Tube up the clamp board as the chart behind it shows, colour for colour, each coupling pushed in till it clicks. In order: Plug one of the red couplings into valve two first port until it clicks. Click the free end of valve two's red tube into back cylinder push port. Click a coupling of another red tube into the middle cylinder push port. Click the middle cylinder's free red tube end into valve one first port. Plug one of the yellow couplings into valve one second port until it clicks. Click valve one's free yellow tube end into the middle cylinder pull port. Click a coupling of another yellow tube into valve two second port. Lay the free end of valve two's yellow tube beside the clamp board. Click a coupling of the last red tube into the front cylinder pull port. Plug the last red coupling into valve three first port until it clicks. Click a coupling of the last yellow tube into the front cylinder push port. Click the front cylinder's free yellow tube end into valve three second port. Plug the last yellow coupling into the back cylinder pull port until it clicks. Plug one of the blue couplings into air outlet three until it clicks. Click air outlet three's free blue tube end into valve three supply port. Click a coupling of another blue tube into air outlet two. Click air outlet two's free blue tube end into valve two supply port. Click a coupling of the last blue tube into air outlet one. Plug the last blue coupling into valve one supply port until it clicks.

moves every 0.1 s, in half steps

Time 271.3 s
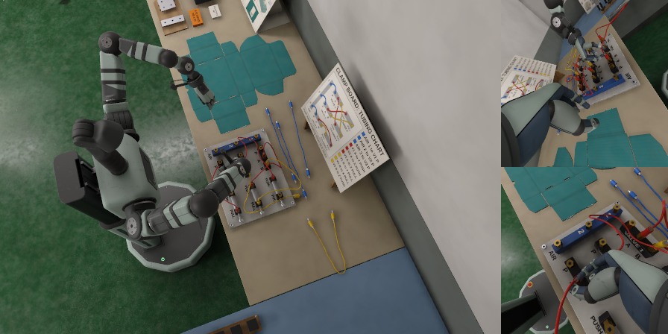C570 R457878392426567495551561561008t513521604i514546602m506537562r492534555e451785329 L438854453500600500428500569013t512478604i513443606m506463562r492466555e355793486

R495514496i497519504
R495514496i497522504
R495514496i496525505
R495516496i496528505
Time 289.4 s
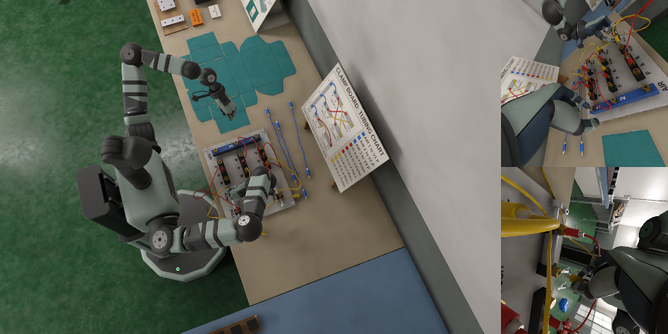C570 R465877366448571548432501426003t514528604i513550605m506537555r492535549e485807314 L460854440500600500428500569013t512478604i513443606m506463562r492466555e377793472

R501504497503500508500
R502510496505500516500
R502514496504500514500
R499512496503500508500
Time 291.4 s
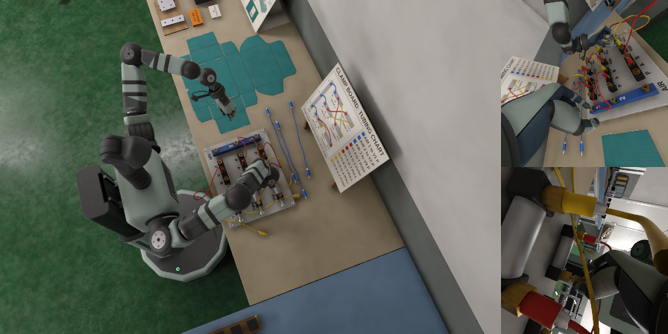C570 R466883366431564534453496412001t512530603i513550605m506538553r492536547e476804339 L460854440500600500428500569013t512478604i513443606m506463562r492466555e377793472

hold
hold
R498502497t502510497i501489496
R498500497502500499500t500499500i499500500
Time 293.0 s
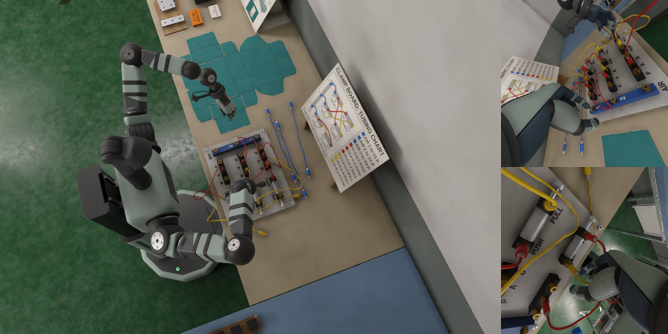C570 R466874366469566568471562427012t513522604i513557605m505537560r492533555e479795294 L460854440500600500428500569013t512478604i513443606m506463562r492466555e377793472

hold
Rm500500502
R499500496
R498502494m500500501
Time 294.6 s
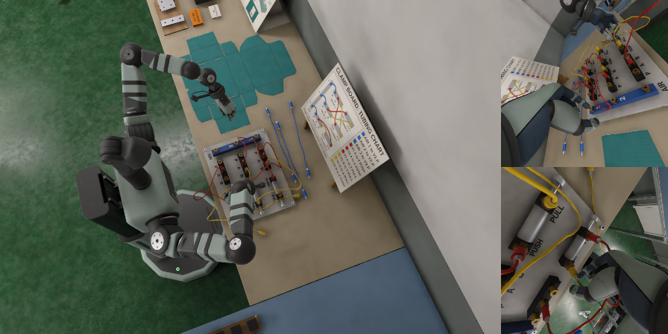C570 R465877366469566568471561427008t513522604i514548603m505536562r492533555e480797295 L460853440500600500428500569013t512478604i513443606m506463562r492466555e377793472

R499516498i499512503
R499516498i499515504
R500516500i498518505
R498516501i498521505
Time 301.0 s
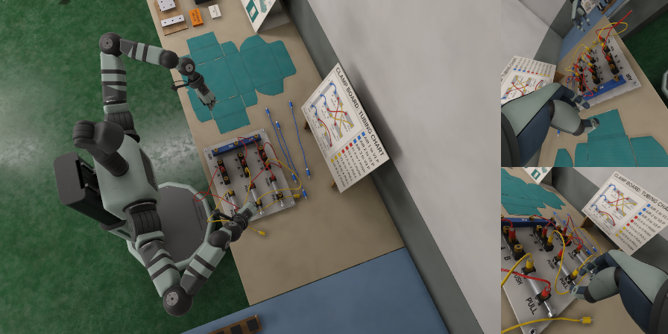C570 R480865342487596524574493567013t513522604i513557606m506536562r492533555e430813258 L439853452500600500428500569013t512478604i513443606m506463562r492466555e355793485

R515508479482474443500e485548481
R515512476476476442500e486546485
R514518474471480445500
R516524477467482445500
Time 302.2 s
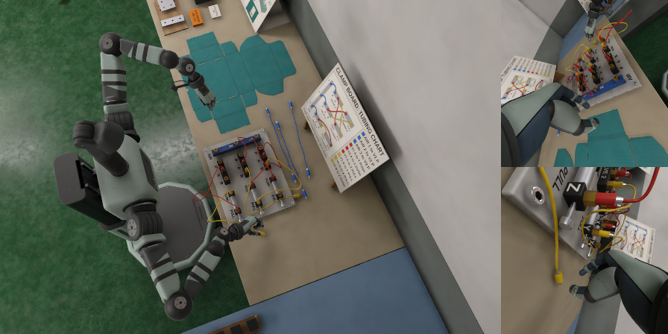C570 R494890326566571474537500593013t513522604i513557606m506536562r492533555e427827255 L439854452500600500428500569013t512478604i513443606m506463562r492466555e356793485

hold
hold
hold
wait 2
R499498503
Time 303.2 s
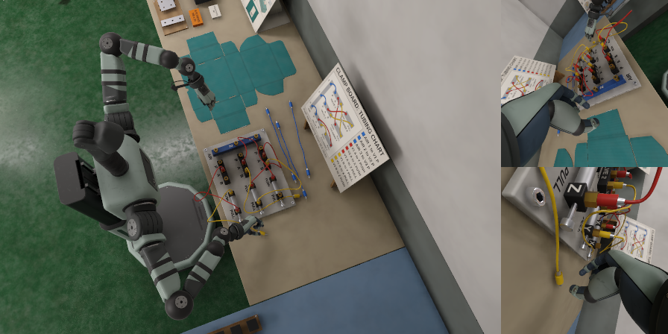C570 R494890327566571474537500593013t513522604i513557606m506536562r492533555e428827255 L439854452500600500428500569013t512478604i513443606m506463562r492466555e356793485

hold
R503512493499500498500
R504526488498502497500
R503534491
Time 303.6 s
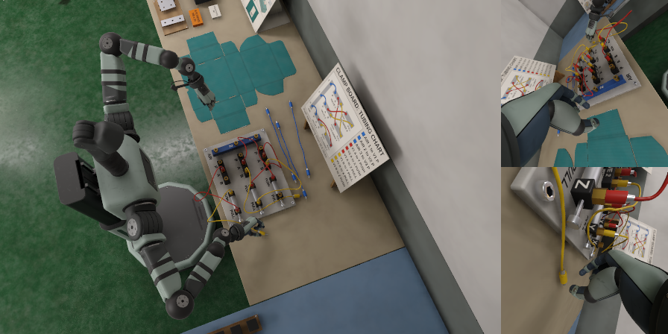C570 R494893326566570473537500593013t513522604i513557606m506536562r492533555e429827255 L439854452500600500428500569013t512478604i513443606m506463562r492466555e356793485

R499536496
R499530498
R498520501
R498510501
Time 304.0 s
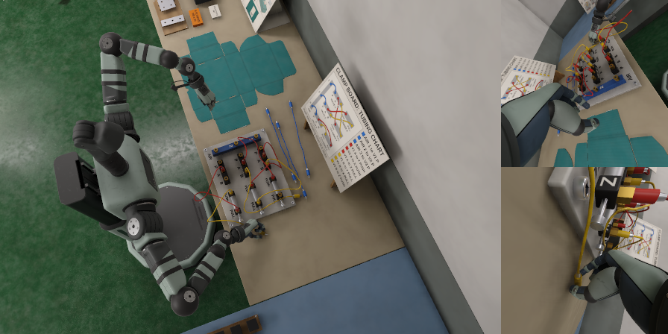C570 R495900325567569473538500593013t512522604i513557606m506536562r492533555e433826258 L439854452500600500428500569013t512478604i513443606m506463562r492466555e356793485

hold
R497502499500500500500
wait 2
R499504498i500498500
Rt501504500i500494500
hold
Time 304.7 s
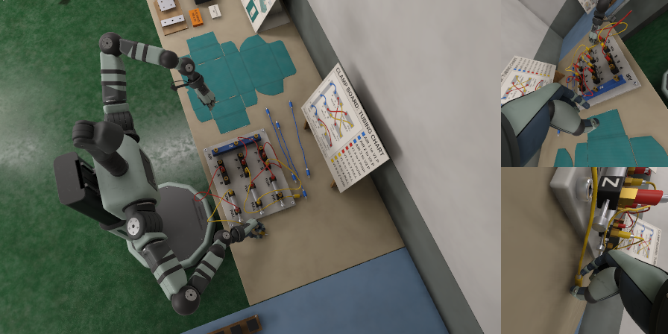C570 R495900326567569473538500593012t511521604i512556606m506536562r492533555e434826258 L439853452500600500428500569013t512478604i513443606m506463562r492466555e356793485

R498504497t501505500i501493500
Rt501504500i501492499
Rt501504500i501491499
Rt501504500i501491499
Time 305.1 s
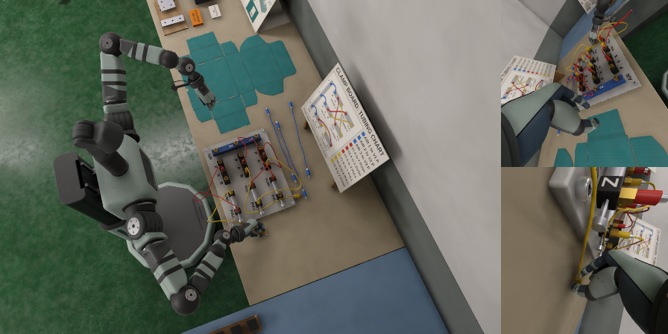C570 R495900326567569473538500593006t512526604i513553606m506536562r492533555e434826258 L439854453500600500428500569013t512478604i513443606m506463562r492466555e356793485

Rt501504500i501491499
Rt501501500i501494499
Rt501506498i502490496m500500499r500500499
Rt502511496i503485494m500500497r500500497
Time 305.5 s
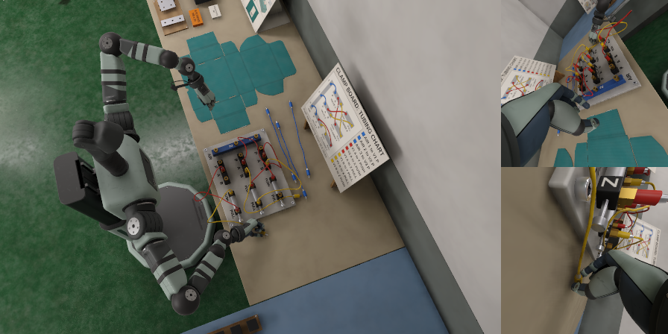C570 R495900326567569473538500593004t512527605i513550607m506536562r492533555e434826258 L439854453500600500428500569013t512478604i513443606m506463562r492466555e356793485

Rt502513495i503483493
Ri503484494m500500497
Rt501512496m500500497r500500498
Rr500500498
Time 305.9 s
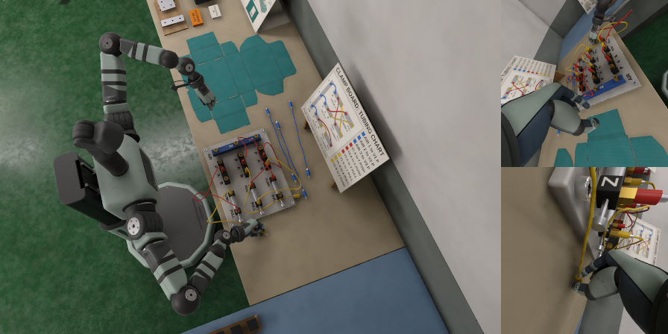C570 R495900326567569473538500593002t512528604i513549606m506537559r492533553e434826258 L439854452500600500428500569013t512478604i513443606m506463562r492466555e356793485

Rm500500497r500500498
hold
Rm500500497r500500498
hold
hold
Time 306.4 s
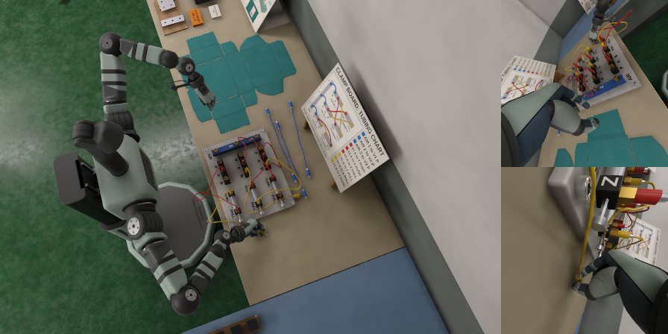C570 R495900326567569473538499593002t512528604i513549606m506537554r492534549e434826258 L439854452500600500428500569013t512478604i513443606m506463562r492466555e356793485

R497484492m500501498r500501498
R496460491
R491436501502500503500t502510497i502486495
R483426511504500509500t501506499i500490497r500501499
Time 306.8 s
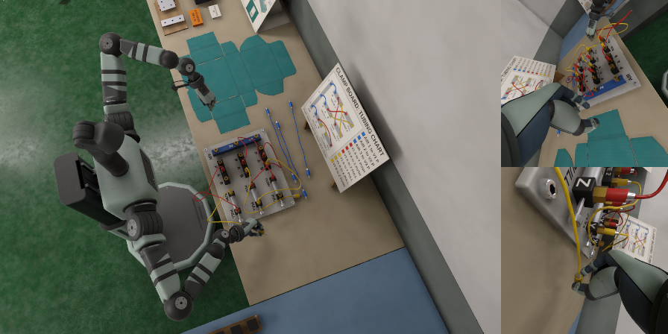C570 R494892325566570473538500593003t512528604i514549606m506538553r492534548e427828254 L439853452500600500428500569013t512478604i513443606m506463562r492466555e356793485

R479424523507502514500t501505499i500492498m500500501r500501500
R476428532509502521500t501507498i500491497
R475426538515502531500i501493498
R472422542520504542500m500500501r500500501
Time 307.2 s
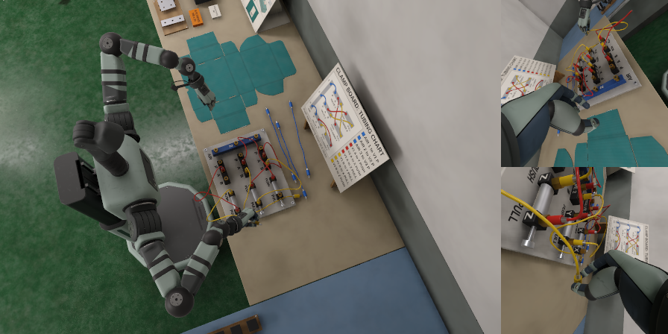C570 R490876332554582480539498592004t512526604i513548606m506538553r492535548e430817257 L439854452500600500428500569013t512478604i513443606m506463562r492466555e356793485

R468426547526506550500
R466438553529508555500t501507498m500500501
R465454556530506557500
R464470559531506559500i501492497
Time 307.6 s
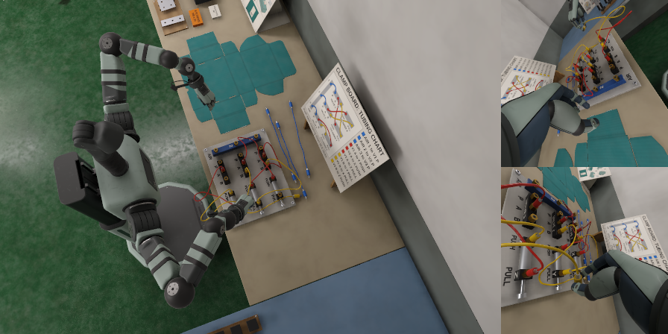C570 R481862346512599499545495589004t512527604i513549606m506538554r492535548e433803264 L439853452500600500428500569013t512478604i513443606m506463562r492466555e356793485

R464486562534506559500
R462492566534506559500t502509498i502491497
R458498571532506556500t502511497i502490497m500500499
R452504579532506556500t502512496i502489496r500501499
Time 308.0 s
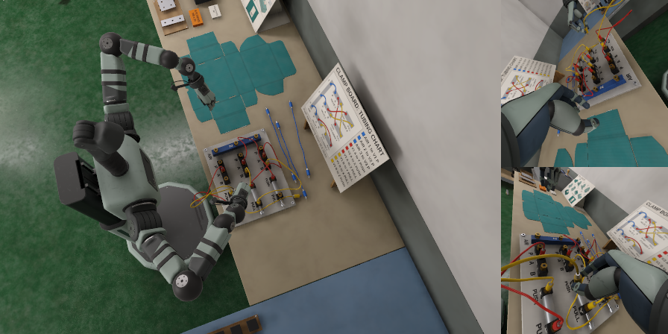C570 R473861360475594521552495586004t513527604i514548606m506538554r492535548e439802269 L439853452500600500428500569013t512478604i513443606m506463562r492466555e356793485

R446512585530504550500t502513496i502487495
R446522585525504541500t502514496i502486495m500500499
R455540570517504530500
R468556547512502518500
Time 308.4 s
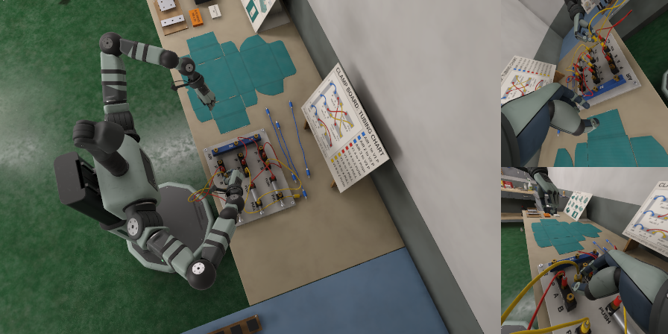C570 R460867380447576538555497583003t513528604i514549606m506538553r492536547e448806277 L439854453500600500428500569013t512478604i513443606m506463562r492466555e355793485

R484554523508502509500
R494542506t502511496i501487495r500500499
R497524499t501507498i500491497
Rt501506498i500493497m500500501r500499500
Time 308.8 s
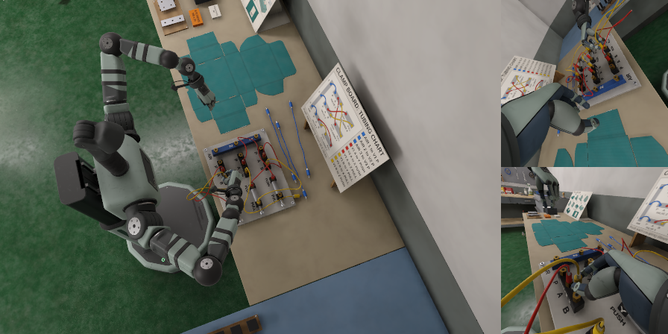C570 R459875382446574540556496583004t512527604i513548606m506538553r492536547e452811280 L439854452500600500428500569013t512478604i513443606m506463562r492466555e355793485

Ri501493498r500499502
Rm500500502
hold
hold
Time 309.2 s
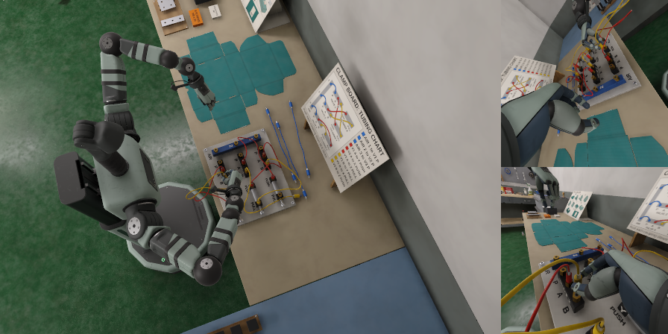C570 R459875382446574540556496583004t512527604i513549606m506538555r492535549e452811280 L439854452500600500428500569013t512478604i513443606m506463562r492466555e355793485

hold
R498500497
hold
hold
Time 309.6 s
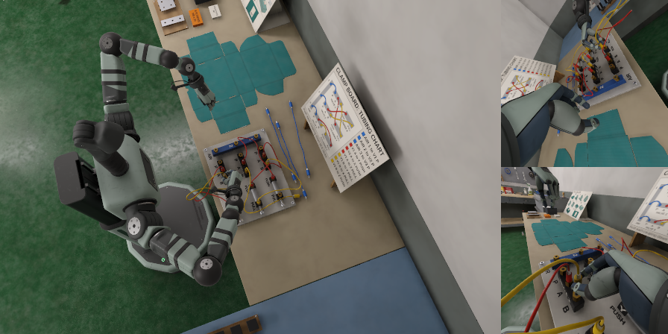C570 R459875381446574540556496583004t512527604i513549606m506538555r492535549e452811280 L439854452500600500428500569013t512478604i513443606m506463562r492466555e355793485

hold
hold
hold
R499512503499500503500e508510509
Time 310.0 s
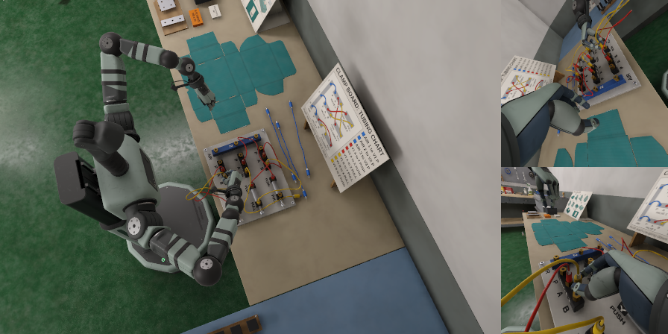C570 R459875381446574540556496583004t512527604i513549606m506538555r492535549e452811280 L439854452500600500428500569013t512478604i513443606m506463562r492466555e355793485

R502524506496500505500e514516515
R501524504496500505500e513514516
R499518503499500503500e508508509
R497514499
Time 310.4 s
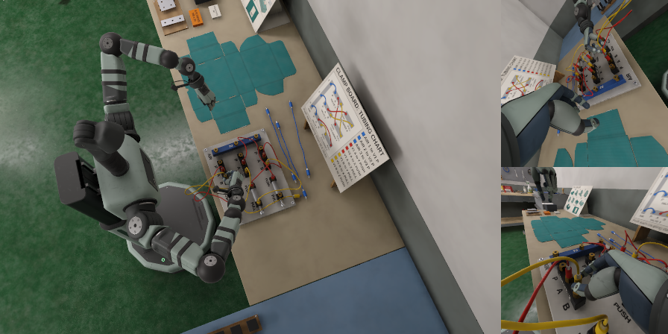C570 R459880382443573539556500583004t512527604i513549606m506538555r492535549e455813282 L439854453500600500428500569013t512478604i513443606m506463562r492466555e355793485

R499510498
R499508498
R499506498
hold
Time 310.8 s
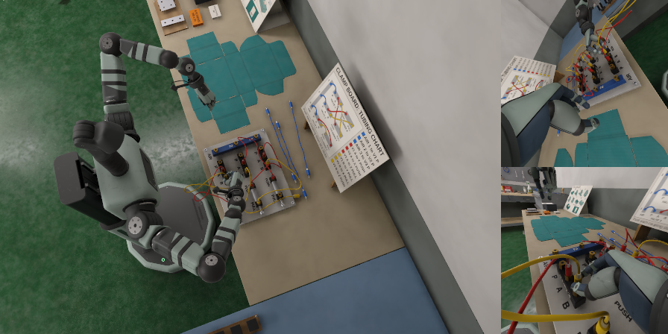C570 R459882382443573539556499583004t513527604i513549606m506538555r492535549e455814283 L439854452500600500428500569013t512478604i513443606m506463562r492466555e355793485

hold
Rt501509498i502492497
Rt501510498i502490497m500500499
Rt501512497i502488496r500500499
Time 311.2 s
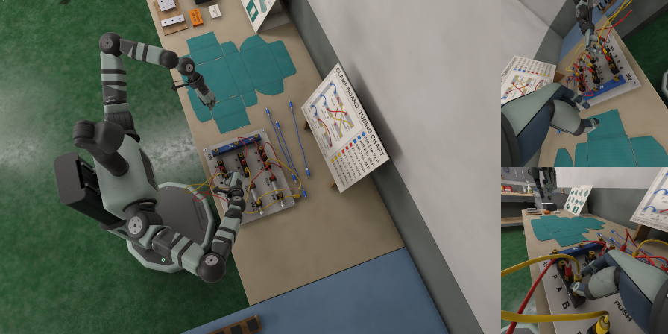C570 R460882382443573539556499583004t513527605i514548606m506538555r492535549e455814283 L439854452500600500428500569013t512478604i513443606m506463562r492466555e355793485

R498502501500492500500t501517494i502484494
R498504501500482500500t501520492i503480491m500500499r500501499
R500506500500478500500t502522491i504478490
R500508500500478500500t502524490i505475488m500500499r500501499
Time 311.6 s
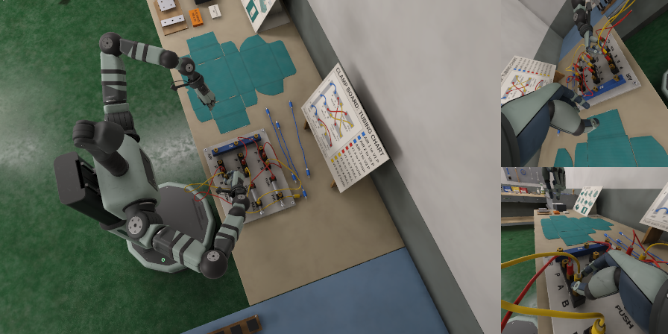C570 R460883382440573533547499588003t514528604i513548606m506538554r492536548e457814286 L439854452500600500428500569013t512478604i513443606m506463562r492466555e355793485

R499510498500478500500
R499512498499478498500
R498512497497484499500t501523490
hold
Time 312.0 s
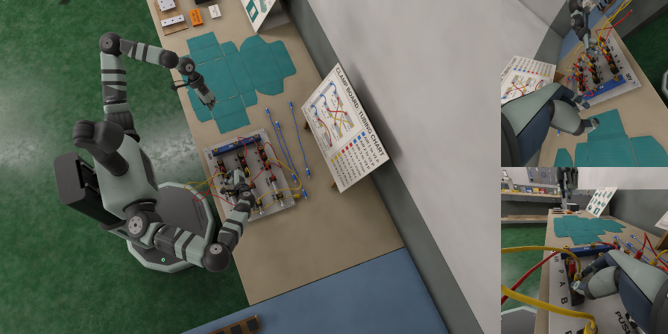C570 R460884382436573523533499594002t515528604i513548606m506538553r492536547e459813291 L439854453500600500428500569013t512478604i513443606m506463562r492466555e355793485

hold
R497508495500500500500
hold
hold
hold
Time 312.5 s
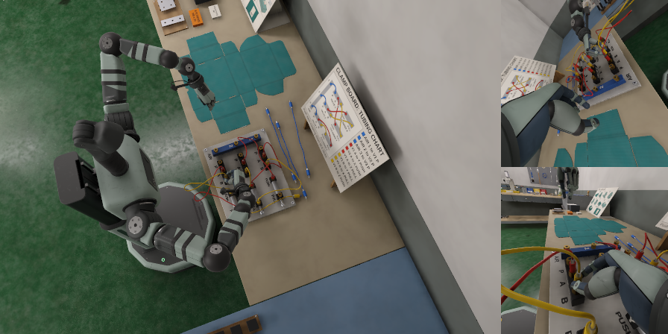C570 R460884382436573524533499594002t514528604i513548606m506538553r492536547e459814291 L439854453500600500428500569013t512478604i513443606m506463562r492466555e355793485

Rt500523490
R498504497t499512496i502487495
R499502498t501500500i500499500
R498496501491500501500t500499500i500501500
R498490501479500501500
R498478504462500504500t500500499i500500499
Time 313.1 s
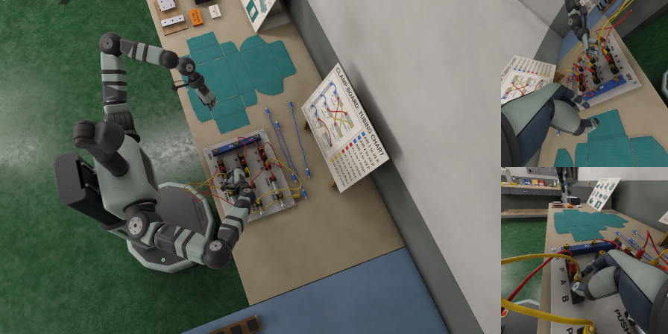C570 R460882382435574516533510594006t514526604i513551606m506538553r492536547e459811293 L439854452500600500428500569013t512478604i513443606m506463562r492466555e355793485

R499468506444500506500t500499500i500500499
R499466506437500505500t500496499i499504499
R498472501438500507500t499493500i499508499m500499504r500499504
R498480497447498506500t499495500i500507500m500499503r500497505
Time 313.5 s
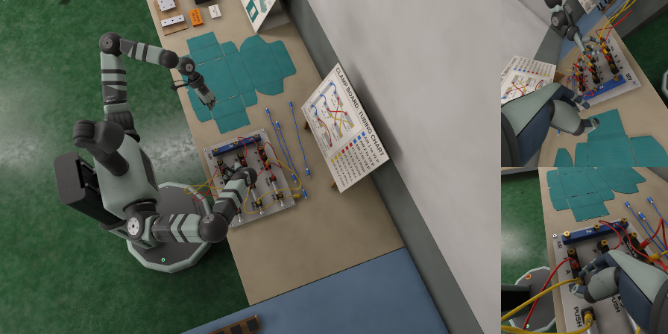C570 R460876382431571486532547582010t514523604i513554605m506537554r492536548e458795311 L439854453500600500428500569013t512478604i513443606m506463562r492466555e355793485

R499490496464498504500t499498500i500504500m499499507r500498506
R499496496481500503500r500499504
R499498496493500500500t499501500m500500505r500500503
Rm500500502r500500502
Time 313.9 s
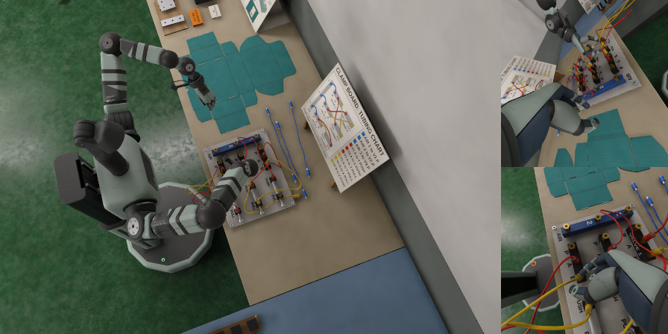C570 R460874382430566474531562572014t513521604i513558605m505536561r492534554e456791321 L439854453500600500428500569013t512478604i513443606m506463562r492466555e355793485

R496500498i500499500m500500502r500500502
hold
R498500497
R496500491
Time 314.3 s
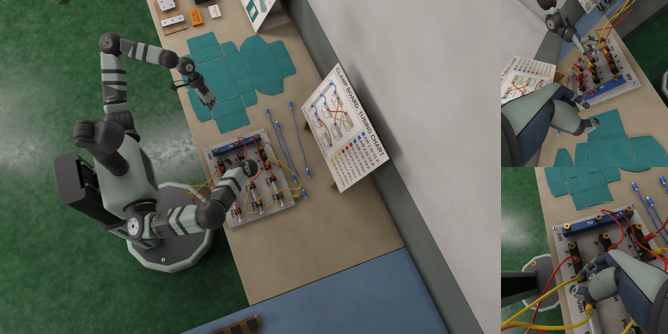C570 R460874382430566474531562573013t513521604i513557605m505536562r492534556e456791321 L439854453500600500428500569013t512478604i513443606m506463562r492466555e355793485

R494502487
R495506492
R496510498
R499512503
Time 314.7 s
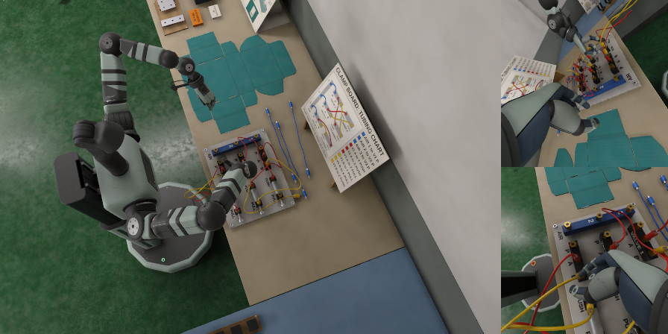C570 R459876381430566474531561573011t513521604i513554605m505536562r492534556e456792320 L439854453500600500428500569013t512478604i513443606m506463562r492466555e355793485

R501514504
R501514504i499505501
R499514503i498508502
R498514501i498512503
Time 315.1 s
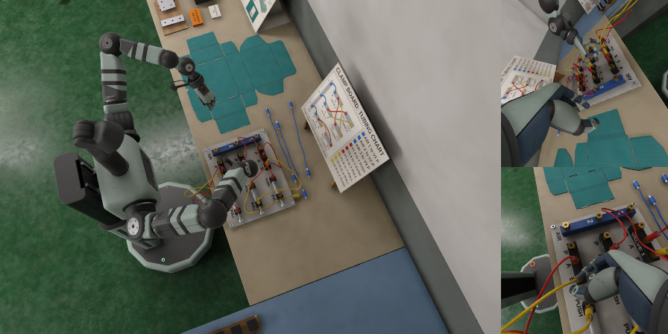C570 R460878382430567474531561573007t513521604i514547602m505536562r492534556e457793322 L439854453500600500428500569013t512478604i513443606m506463562r492466555e355793485

R497514499i497515503
R496514498i497518504
R495514496i497521504
R497514495498500501500i496524504
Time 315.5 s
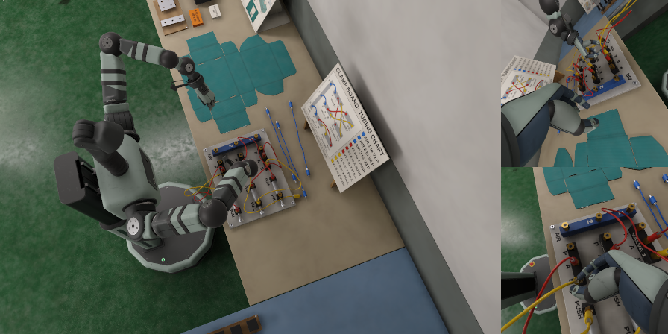C570 R460878383430567474531561573006t513522604i514545602m505536562r492534556e458794323 L439854453500600500428500569013t512478604i513443606m506463562r492466555e355793485

R496516493i496527504
R496518493i496530504
R496518493i495533504
R495520492i495536504
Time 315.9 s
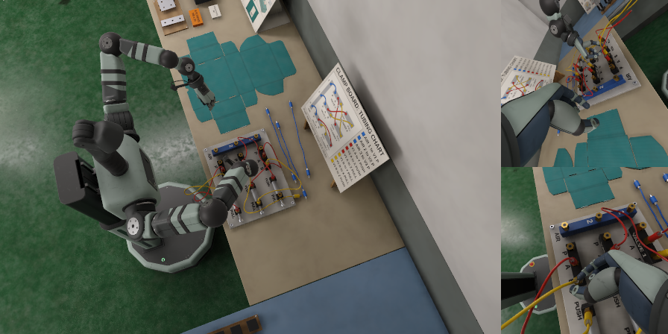C570 R460879383430566474531561573006t513522604i515544601m505536562r492534556e458794323 L439854453500600500428500569013t512478604i513443606m506463562r492466555e355793485

Ri495538503
Ri495540503
Ri495539501
R493518493i495540501
Ri495541500
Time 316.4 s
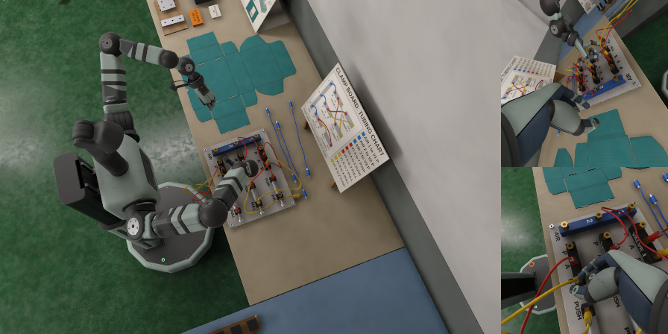C570 R460879383430567474531561573008t513522604i514548603m505536562r492534556e458794323 L439854452500600500428500569013t512478604i513443606m506463562r492466555e356793485

R502506492i495542500
R518482488500500500500
R537464483499504498500
R542446477494508499500i501488501
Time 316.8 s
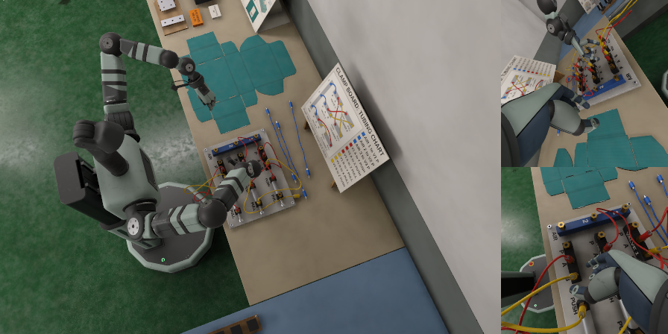C570 R464875381430566474532561572028t513522604i509587604m505536562r492534556e457792322 L439854453500600500428500569013t512478604i513443606m506463562r492466555e355793485

R537448473492512498500i503473502
R529458474492514498500i503473501
R518474481494512499500i502485499
R508490490
